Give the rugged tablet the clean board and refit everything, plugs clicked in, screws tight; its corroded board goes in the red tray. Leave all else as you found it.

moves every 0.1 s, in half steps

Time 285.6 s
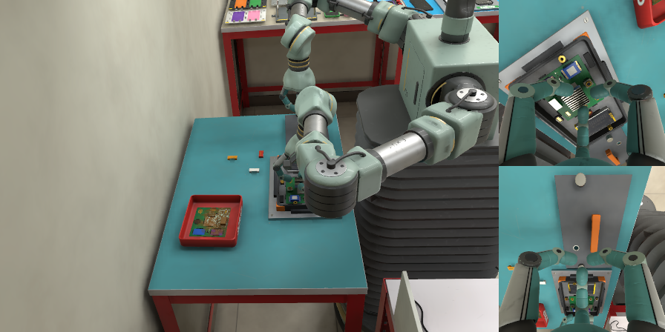C539 R526685541500600500584500446017t500484633i514509633m486509632e541616609 L518698474480598501402480506031t500522631i522490632m477489632e530640403

hold
hold
hold
hold
L505508503500498500500
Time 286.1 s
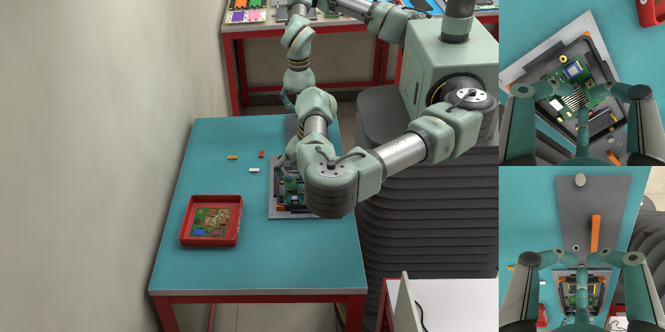C539 R526685541500600500584500446017t500484633i514509633m486509632e541616609 L518698474480598501402480506031t500522631i522490632m477489632e530640403

L509520505500496500500
L512524504
L508522502
L504514502
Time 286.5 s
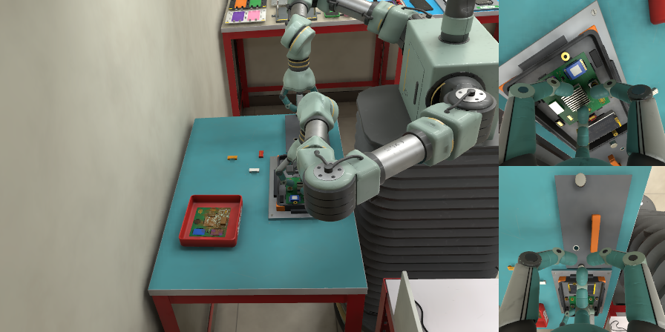C539 R526685541500600500584500446017t500484633i514509633m486509632e541616609 L519702474480598501402480505031t500522631i522490632m477489632e529642404

L502510501
L502506501
L502506501
hold
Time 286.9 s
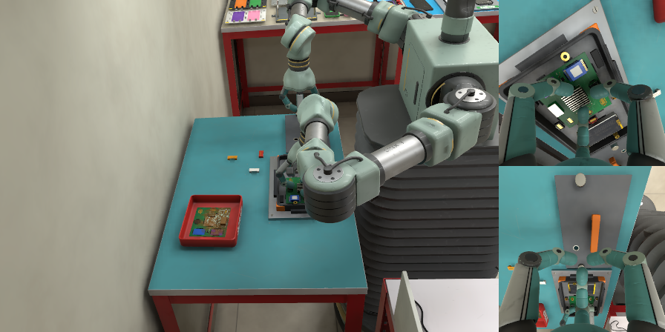C539 R526685541500600500584500446017t500484633i514509633m486509632e541616609 L519703474480598501402480505031t500522631i522491632m477490632e529643404

hold
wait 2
L503502499t500502500i496499498m505500498
L503500499t500506501i501496500m500497500
L503498499t500508502i504494501m497495501
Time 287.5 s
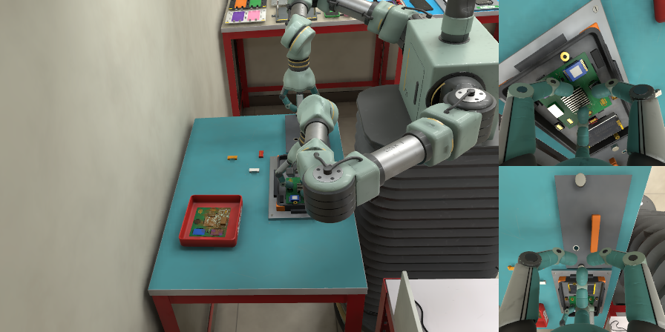C539 R526685541500600500584500446017t500484633i514509633m486509632e541616609 L519704474480598501402480505035t500526631i522490631m477489631e529644404

Li505494501m496495501
Li505494501m496496501
Li504495501
Li503495502m499500501
hold
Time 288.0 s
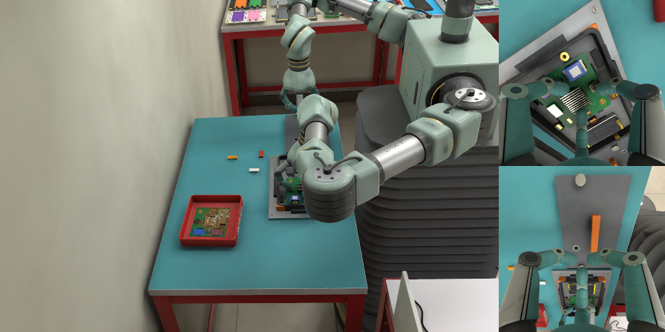C539 R526685541500600500584500446017t500484633i514509633m486509632e541616609 L519703474480598501402480505045t500530633i526486631m473484633e529643404

L503500499
Li503496502m501500500
hold
hold
hold
Li502496503
hold
hold
hold
hold
hold
hold
Li503497502
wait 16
Li502497501
hold
hold
hold
hold
hold
hold
hold
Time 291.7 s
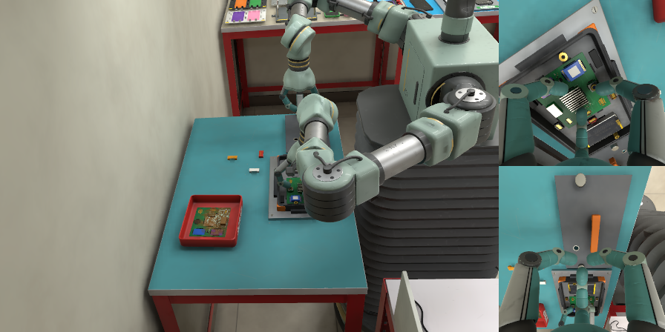C539 R526685541500600500584500446017t500484633i514509633m486509632e541616609 L519703474480598501402480505045t500530633i526485632m474485633e529643404

R485498481500494500500t500497500i502501500m498501500 L503478499
R466498460500486500500 L504454493500498500500
R440498433500476500500 L502434465502490496500i501499501
R421498413500468500500 L501432431504478493500i499502500
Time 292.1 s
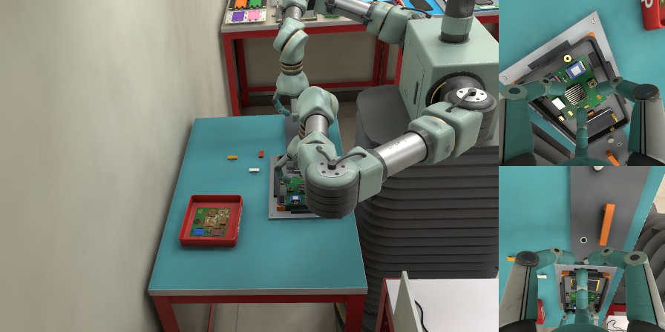C539 R519685534501600500588499453021t500481633i516510633m484509632e538615603 L519696471481598500402481502047t500530633i528482634m474485633e530640403

R410498398499462502500 L502446395506468488500i499502499
R407498392499460502500 L502462373505462485500
R404496393499460502500 L501470361505460485500i499501499
R405500395499462502500 L501474361504458484500
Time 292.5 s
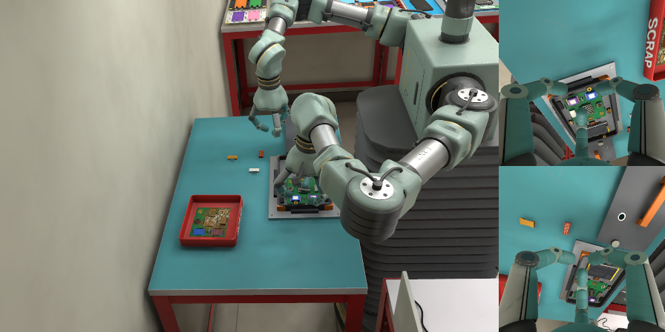C539 R502685516501600500597499475022t500481633i516510633m484510632e529615583 L519690450490599501403490480045t500530633i527484633m474485633e544636385

R410516403499464502500 L502476364501458485500
R420534414499466502500 L503478371501460485500
R443550440499476502500 L502480391500468487500
R467554468499486502500 L502484418500476491500
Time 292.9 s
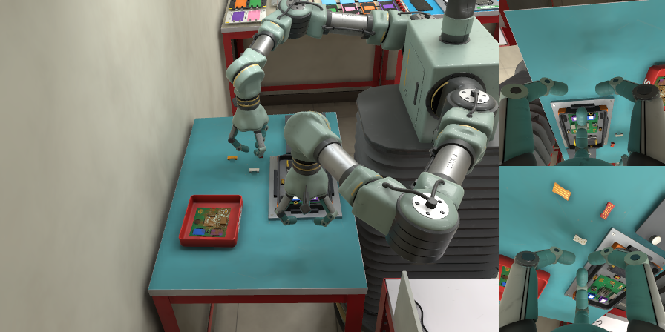C539 R490691502501600500600499493022t500481633i516510633m484510632e525620563 L519686428498600501409499459045t500530633i527484633m474485633e561635373

R488540489 L504490453498486495500
L503492481
hold
hold
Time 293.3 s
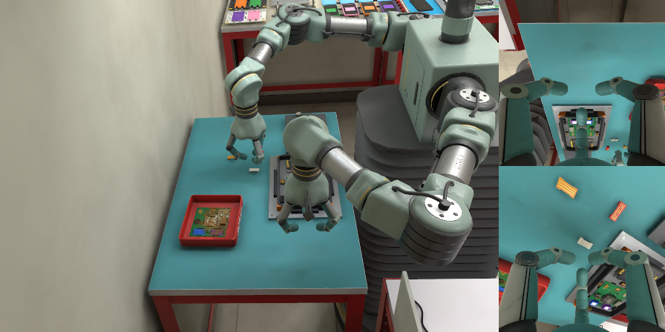C539 R488695501500600500600500494022t500481633i516510633m484510632e524624561 L520686424500600500411500455045t500530633i527484633m474485633e565635371

hold
L502498501500500500500
R504498502
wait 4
R503498504 L502496505
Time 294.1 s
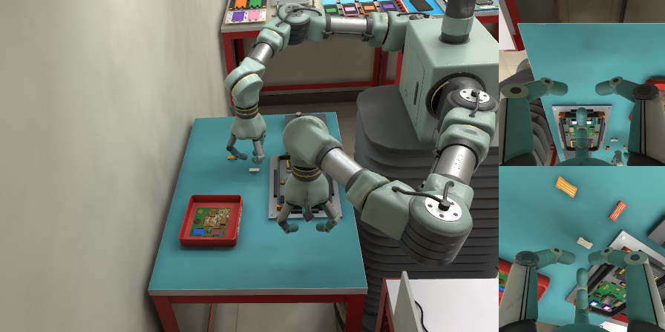C539 R488695501500600500600500494022t500481633i516510633m484510632e524624561 L520686424500600500411500454045t500530633i527484633m474485633e565635371

hold
hold
hold
L502498501
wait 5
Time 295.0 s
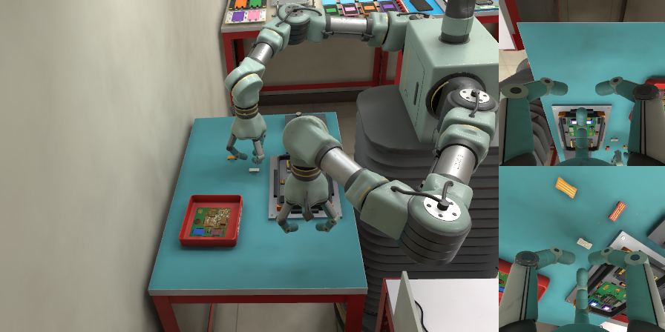C539 R488696501500600500600500494022t500481633i516510633m484510632e524624561 L520686424500600500411500455045t500530633i527484633m474485633e564635371

R501512507
R496530512
R495544515500502500500
R494546517
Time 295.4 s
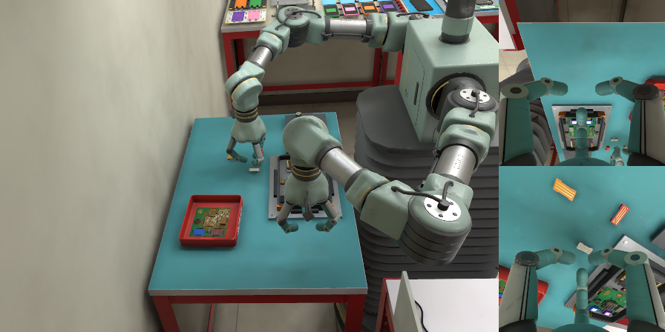C539 R488700502501600500600499494022t500481633i516510633m484510632e524627562 L520686424500600500411500455045t500530633i527484633m474485633e564635371

R496542512
R501534507
R503524504
R504516502
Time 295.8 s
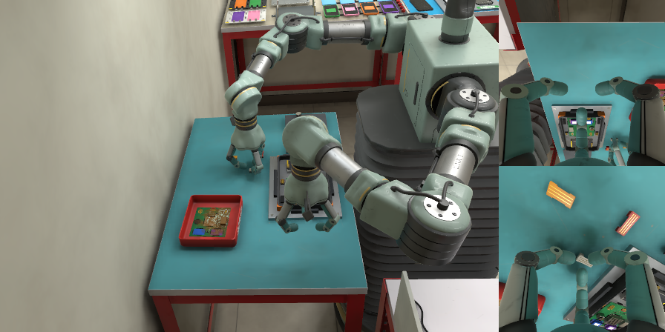C539 R487707504500600500600500493022t500481633i516510633m484510632e523631562 L520686424500600500411500455045t500530633i527484633m474485633e564635371

R502508501
hold
hold
hold
Rt500505500i496497500m503498500
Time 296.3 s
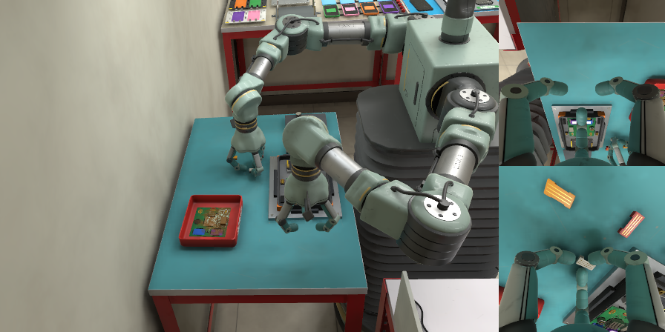C539 R487708503500600500600500493022t500481633i516510633m484510632e523632562 L520686424500600500411500455045t500530633i527484633m474485633e564635371

Rt500506500m504497500
Rt500506500i496497500
Rt500504500i496498500m504497500
Rt500501499i497499499m502499499
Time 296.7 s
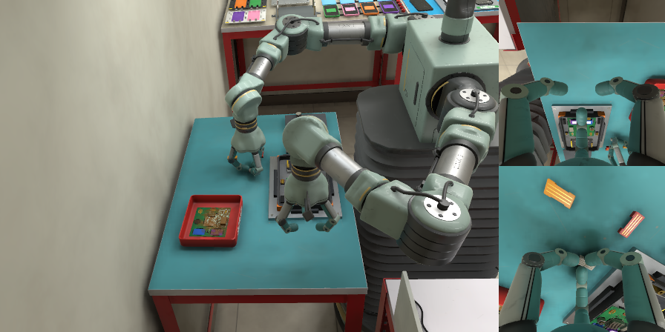C539 R487708503500600500600500493011t500487633i512507633m488507632e523632562 L520686424500600500411500455045t500530633i527484633m474485633e564635371

Rt500503498i494497497m505497497
Rt500501499i498499499m501500499
Rt500502499i497498498m504498498
Rt500503498i495497497m505498497
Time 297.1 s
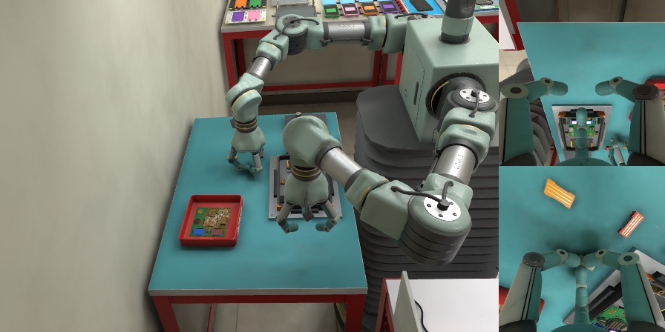C539 R487708503500600500600500493007t500488632i510505632m489506632e523632562 L520686424500600500411500455045t500530633i527484633m474485633e564635371

Rt500504498i494497496m506497496
Rt500505497i493497495m507497496
hold
hold
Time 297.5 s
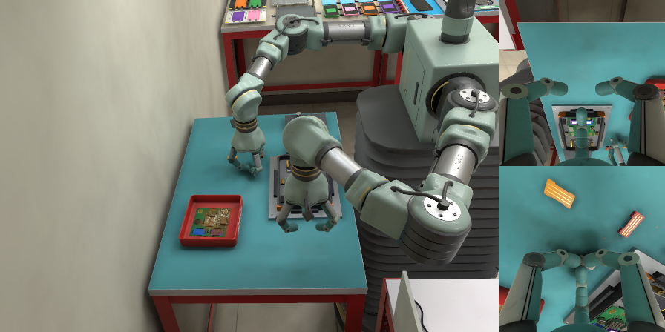C539 R487708503500600500600500493007t500489632i510505632m489506632e523632562 L520686424500600500411500455045t500530633i527484633m474485633e564635371

R504488502 Lt500494500i493504500m508505500
R505476503 Lt500490500i490506500m509506500
R515450497 Lt500494500i494504500m505503500
R532428490 Lt500497500i495503500m504502500
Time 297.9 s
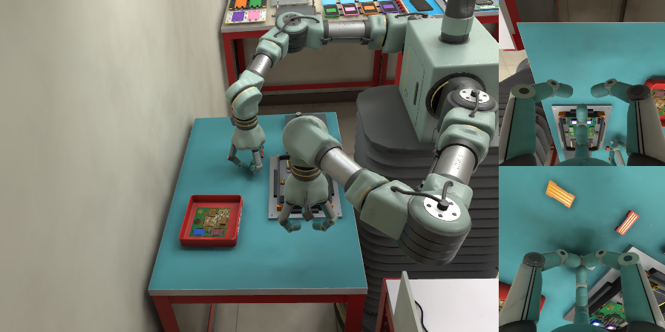C539 R488705503500600500600500493007t500489632i510505632m489506632e523630562 L519686424500600500411500455028t500522633i519489633m481489633e564635371

R570424468 Lt500498500
R608436452
R637460438500498500500 Lt500500499i498501499m503502498
R650480435 Lt500498498i495503497m505503497
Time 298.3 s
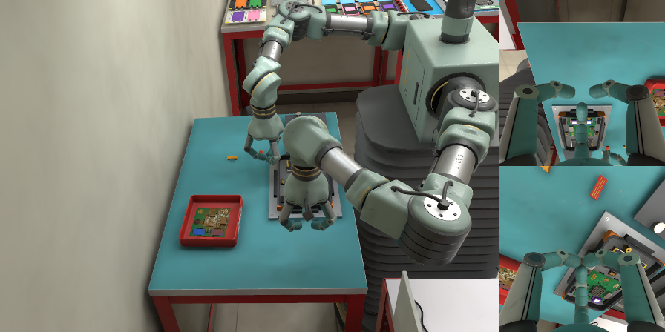C539 R503694496500600500600500494007t500489632i510505632m489506633e525621562 L520686424500600500411500455024t500521633i517490633m483490633e564635371

R653492434 Lt500499500i501500500m500500499
R646500438 Li501499501m499499501
R616516449
R581530465
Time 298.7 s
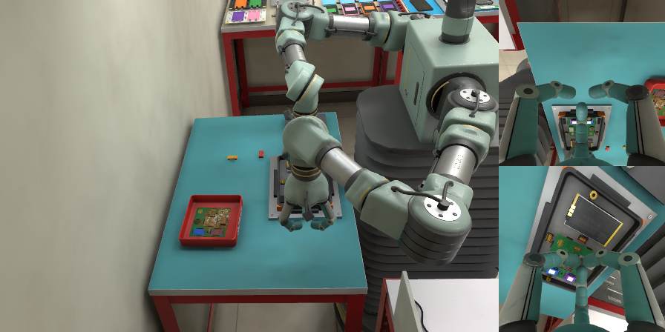C539 R527694485500600500600500494007t500489632i510505632m489506633e525620554 L520686424500600500411500455022t500520632i516491633m484490632e564635371

R542528483
Ri493498496m508497495
R506504501500498500500
hold
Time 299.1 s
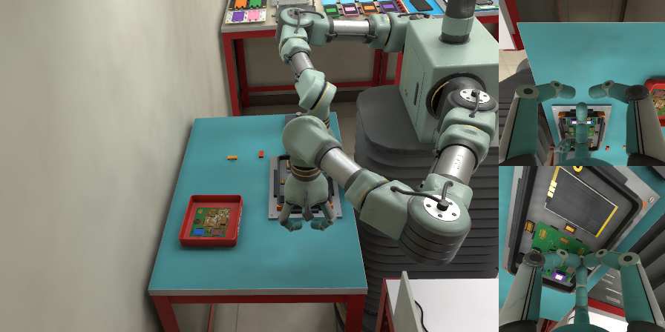C539 R532698483500600500600500494007t500489632i510506632m489506633e525623551 L519686424500600500411500455022t500520632i516490633m484490633e564635371

hold
hold
Rt500503498
hold
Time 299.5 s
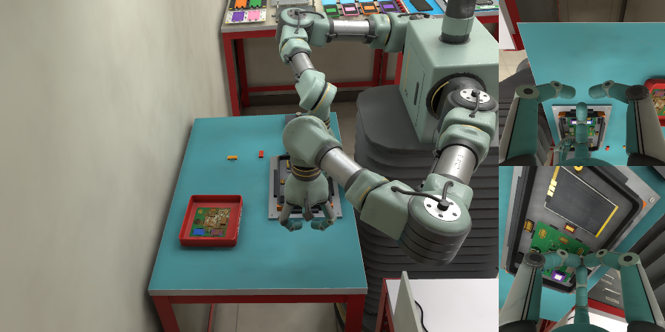C539 R532698483500600500600500495007t500489632i510506632m489506632e525623551 L520686424500600500411500455022t500520632i516490633m484490633e564635371

Ri494498496
hold
Rm507498495
hold
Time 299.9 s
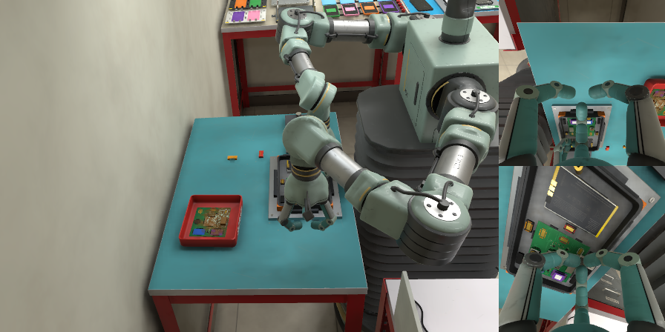C539 R532698483500600500600500495007t500489632i510506633m489506632e525623551 L520686424500600500411500455022t500520632i516490633m484490633e564635371

Rt500503498
hold
hold
hold
R501506503
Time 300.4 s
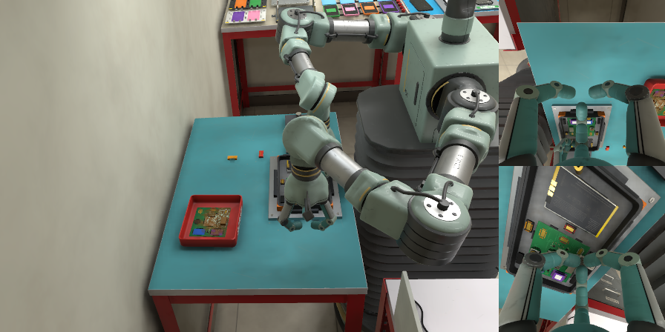C539 R532698483500600500600500495007t500489632i510506633m489506632e525623551 L520686424500600500411500455022t500520632i516490633m484490633e564635371

R501514503
R501518503
R501516503
R502512501
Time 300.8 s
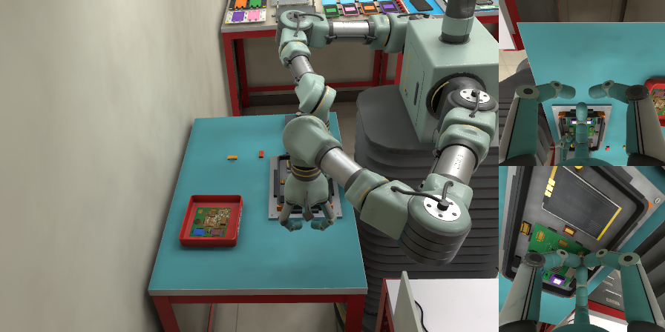C539 R532701483500600500600500495007t500489632i510506633m489506632e524625551 L520686424500600500411500455022t500520632i516490633m484490633e564635371

R502510501
R502510501
R502512501
R502514501
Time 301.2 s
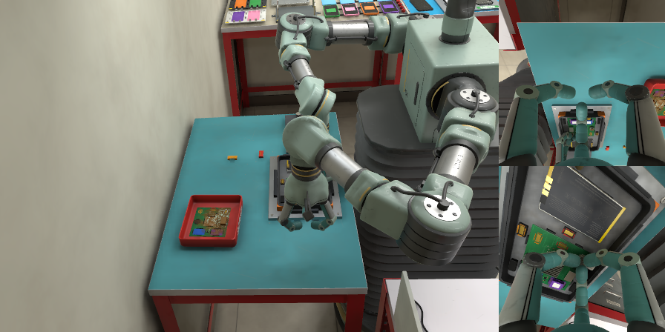C539 R532703483500600500600500495007t500489632i510506632m489506632e524626551 L520686424500600500411500455022t500520632i516490633m484490633e564635371

R501516503
R503520504t500504497i493498497
R503524504t500502499i494499499m506499498
Rt500502499i495498499m505498499
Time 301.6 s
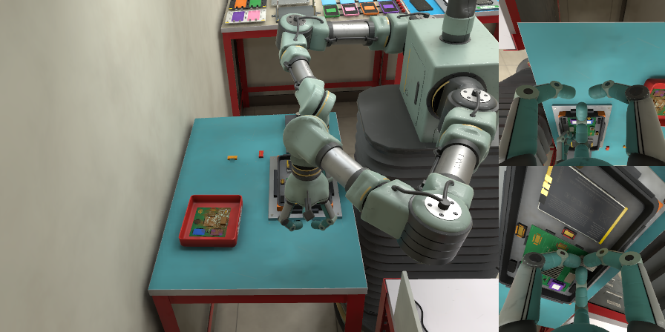C539 R532704483500600500600500495008t500489631i511505631m489506631e524627551 L520686424500600500411500454022t500520632i516490633m484490633e564635371

hold
hold
R503510504
R503500504
R503494504
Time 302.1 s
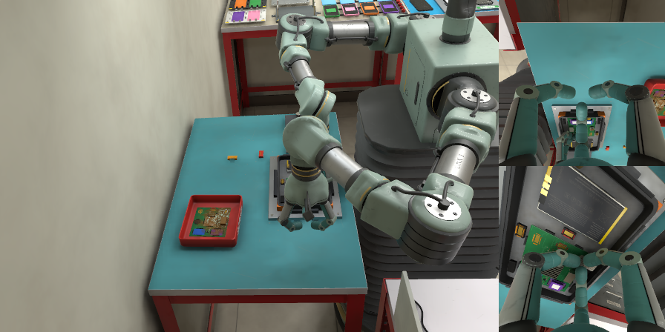C539 R532703483500600500600500495008t500489632i511505631m489505631e524627551 L520686424500600500411500454022t500520632i516490633m484490633e564635371

R504490502
R504490502500502500500i494498498
Rt500503498i494498497m505498497
hold
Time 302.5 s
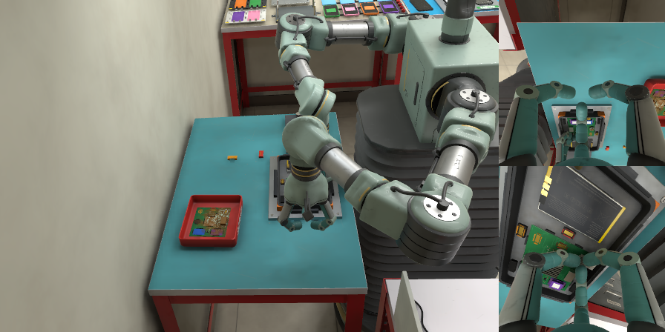C539 R532703483500600500600500494007t500489632i510505633m489505632e524627551 L519686424500600500411500455022t500520632i516490633m484490633e564635371

Ri494498496
Rm506498496
hold
Rt500502499i497499498m503499498
Rt500500499i499500500m499500500
Rt500498500i501501500m499501500
R502494501t500497500i503502500m497502500
R502494501t500495501i504502500m496503500
Rt500494500i506504499m494504499
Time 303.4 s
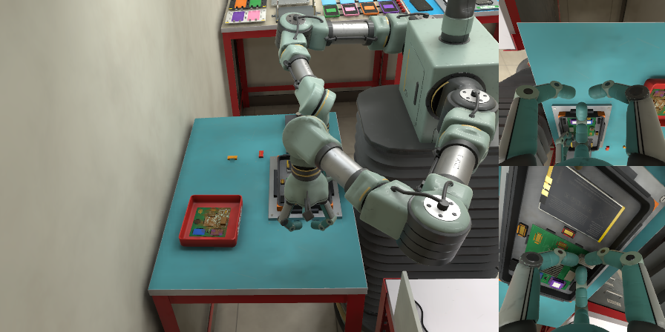C539 R532702483500600500600500494013t500486633i513506633m487507633e524626551 L520686424500600500411500455022t500520632i516490633m484490633e564635371

Rm496503500
Rm498502500
R501498503i501501500
hold
R501496503
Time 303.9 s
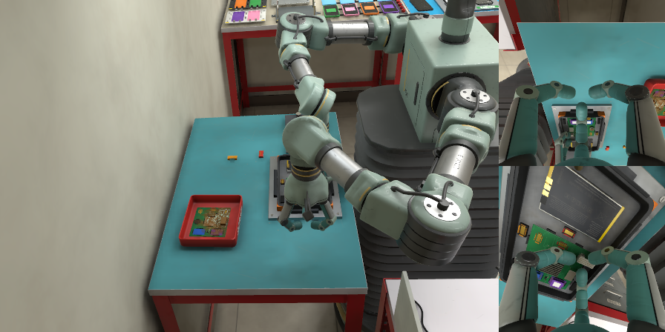C539 R532702483500600500600500494022t500481632i517509632m483510633e524626551 L520686424500600500411500454022t500520632i516490633m484490633e564635371

R504484502
R498470504500498500500
R480458517500486500500
R453456535500474500500
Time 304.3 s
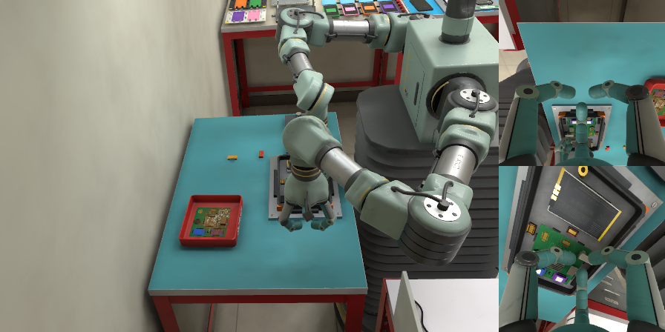C539 R530697484500600500600500498022t500481632i517509632m483510633e525623552 L520686424500600500411500455022t500520632i516490633m484490633e564635371

R422468557500456500500
R397484575500442500500
R380496585500432500500
R374498588500430500500
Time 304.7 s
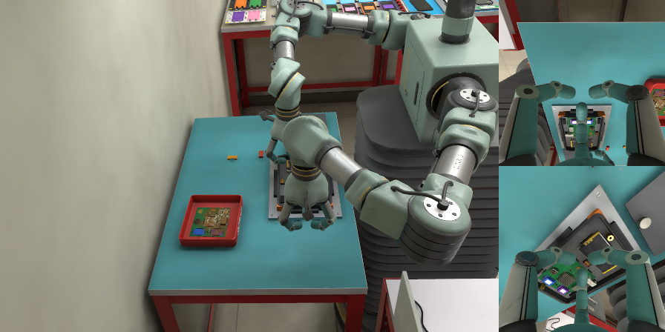C539 R512695496501600500595499531022t500481632i517509632m483510633e525619562 L519686425500600500411500455022t500520632i516490633m484490633e564635371

R374500588499428502500
R376500589499428502500
R377500588499428502500
R380498585500432500500
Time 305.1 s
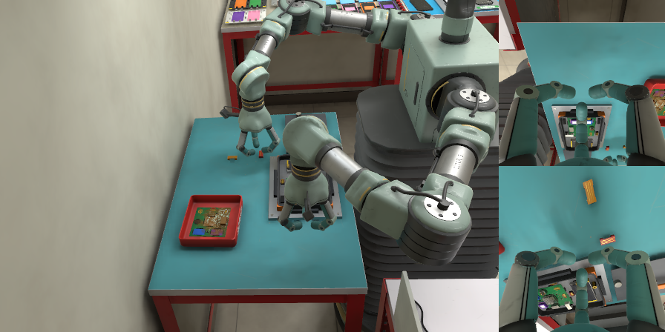C539 R493695509501600500578500563022t500481632i517509632m483510633e526620570 L520686424500600500411500455022t500520632i516490633m484490633e564635371

R397498573499440502500
R424498558499454502500
R455498535501470503500
hold
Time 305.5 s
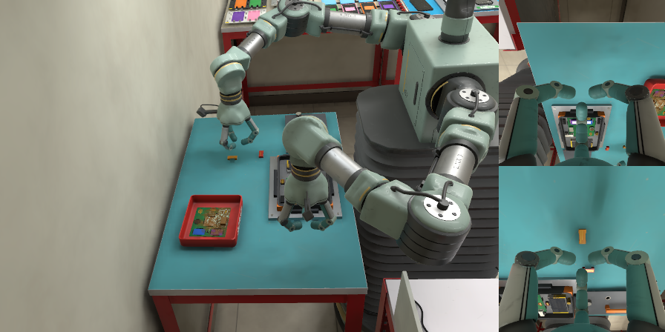C539 R477695520500600500555500583022t500481632i517509632m483510633e525622570 L519686424500600500411500455022t500520632i516490633m484490633e564635371

hold
hold
hold
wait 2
R497514501
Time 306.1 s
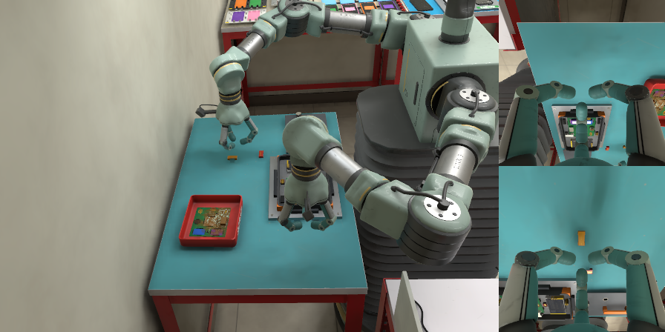C539 R477696520500600500554500584022t500481632i517509632m483510633e525622570 L520686424500600500411500455022t500520632i516490633m484490633e564635371

R493530501
R488544501
R486546502
R490542502
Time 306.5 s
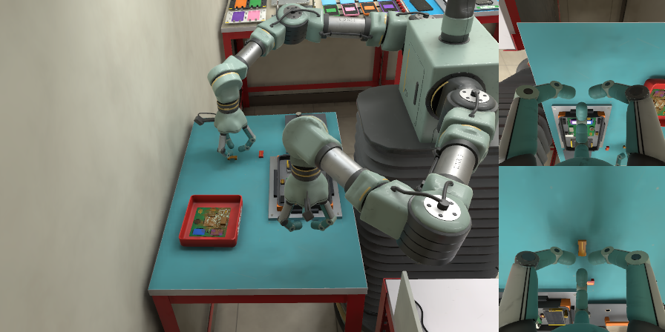C539 R474703520500600500554500584022t500481632i517509632m483510633e524626568 L519686424500600500411500455022t500520632i516490633m484490633e564635371

R496536503
R501526503
R504516502500502500500
hold
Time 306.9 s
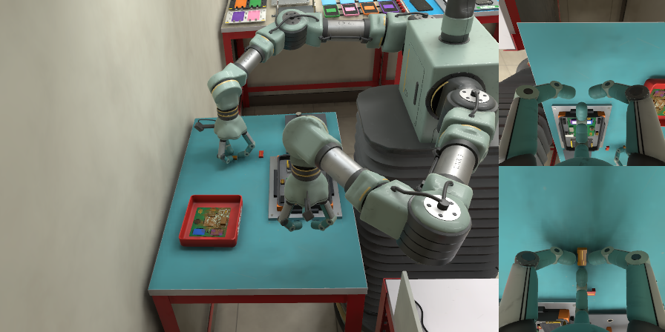C539 R474707520500600500554500584022t500481632i517509632m483510633e524630567 L520686424500600500411500455022t500520632i516490633m484490633e564635371

R504502502
hold
hold
hold
Rt500504500i497499500m504498500
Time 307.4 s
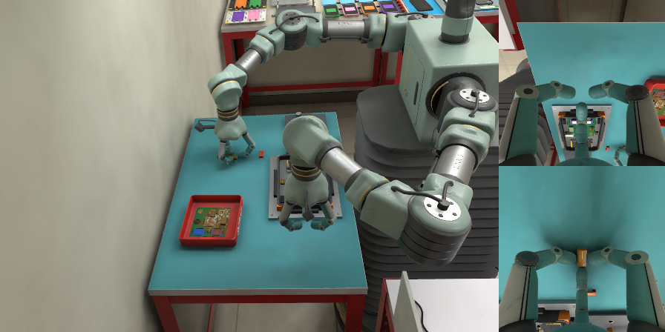C539 R474708520500600500555500584022t500481632i517509632m483510633e524630567 L520686424500600500411500455022t500520632i516490633m484490633e564635371

Rt500505500i496498500
Rm504498500
Rt500504500i496498500m504497500
Rt500503500i496498500m504498500
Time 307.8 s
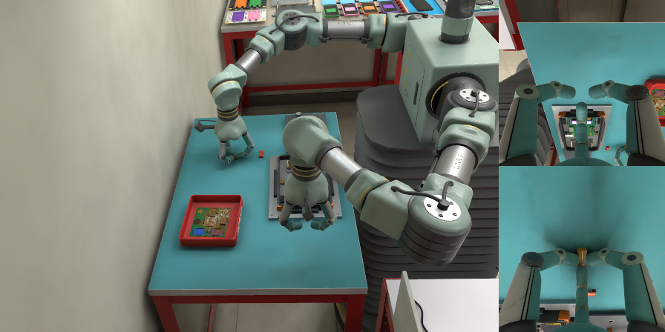C539 R474708520500600500555500584013t500486632i513507632m488507633e524630567 L520686424500600500411500455022t500520632i516490633m484490633e564635371

Rt500501499i498499499m502499498
Rt500502498i496497497m504498497
Rm504498497
Rt500502499
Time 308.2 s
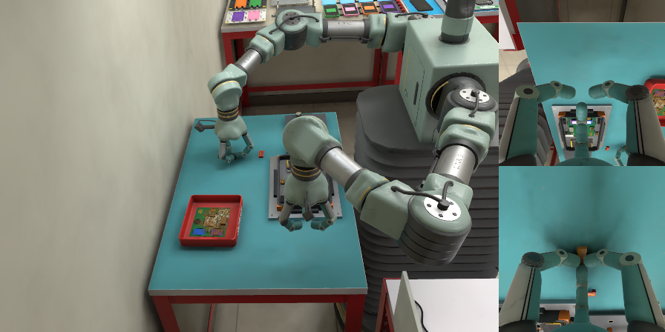C539 R474708520500600500555500584008t500488631i511506631m490506631e524630567 L520686424500600500411500455022t500520632i516490633m484490633e564635371

Ri497498498
Rt500503499m503498498
hold
hold
R502488501
